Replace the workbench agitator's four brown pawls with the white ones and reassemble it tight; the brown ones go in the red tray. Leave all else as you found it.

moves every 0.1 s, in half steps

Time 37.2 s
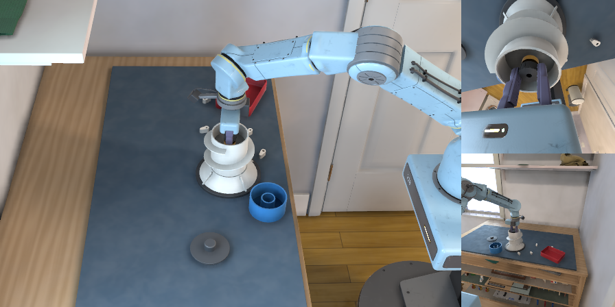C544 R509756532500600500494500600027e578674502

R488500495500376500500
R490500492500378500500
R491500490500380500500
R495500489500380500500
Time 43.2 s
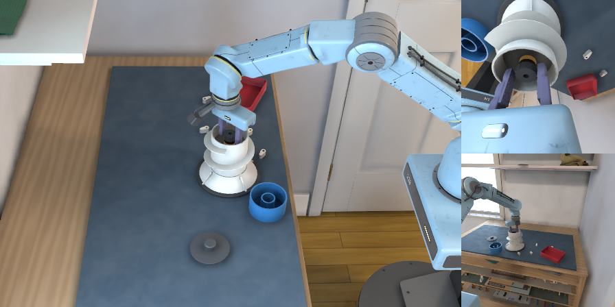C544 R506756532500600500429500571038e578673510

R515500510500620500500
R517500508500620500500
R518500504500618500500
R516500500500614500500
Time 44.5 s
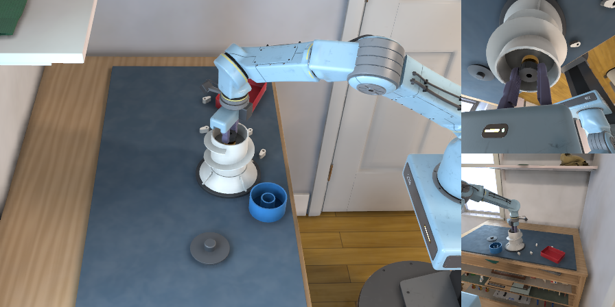C544 R511756532500600500549500587027e578676495

R498502501500478500500
R496502501500452500500
R492500500500422500500
R490500501500400500500e502486545
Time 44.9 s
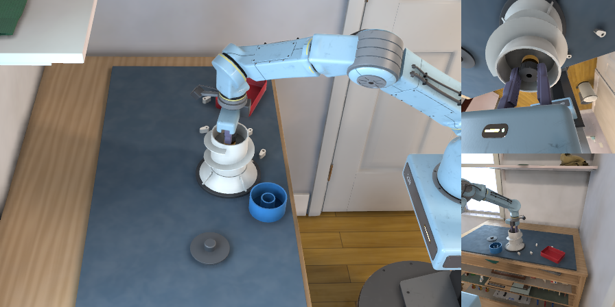C544 R510756532499600500509500600027e578675499

R489500497500388500500e502486547
R488500495500386500500
R490500492500386500500
R492500492500386500500
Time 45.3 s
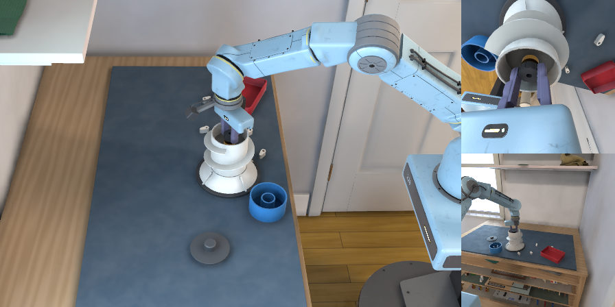C544 R507756531499600500431500573027e579672508

R493500489500386500500
R495500489500388500500
R499500488500388500500
R501500489500388500500
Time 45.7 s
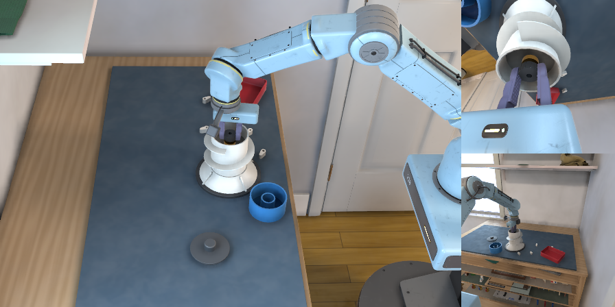C544 R506756529500600500400500498027e579671514

R503500489500386500500
R506498490500386500500
R506498492500388500500
R509498494500388500500
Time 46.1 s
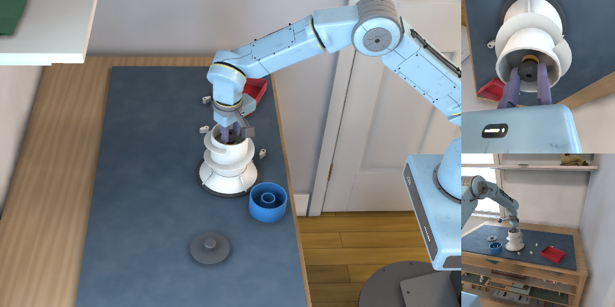C544 R508756526500600500435500424027e580669520

R509498495500388500500
R510498497500388500500
R511498501500386500500
R511498503500386500500
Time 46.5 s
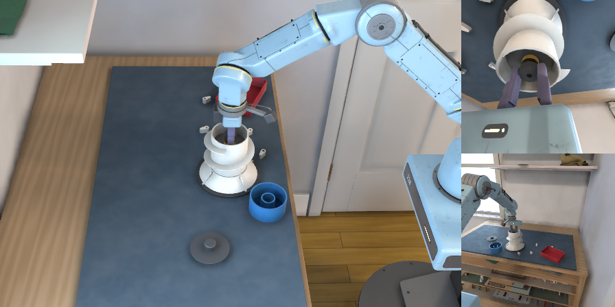C544 R510756526500600500513500401027e582668527

R510498506500386500500
R508498508500386500500
R506498509500386500500e508502544
R505498511500388500500
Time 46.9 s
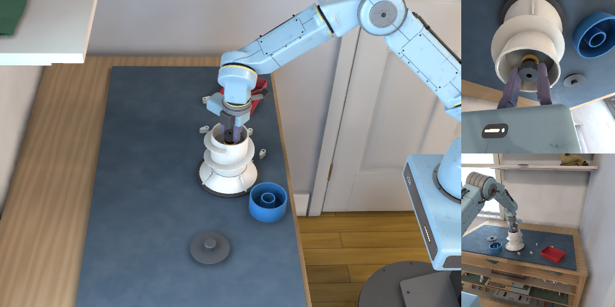C544 R513756527500600501583501444027e584667535

R503496512500390500500
R501496512500390500500
R499496511500392500500
R497496511500394500500
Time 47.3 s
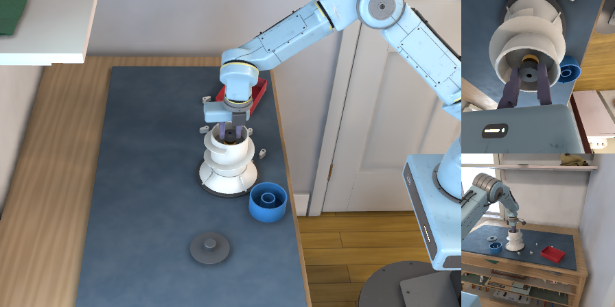C544 R513756530499600501598501522027e585669543

R494496510500394500500
R492500508499396498500
R491502506499412498500
R493500506500432500500
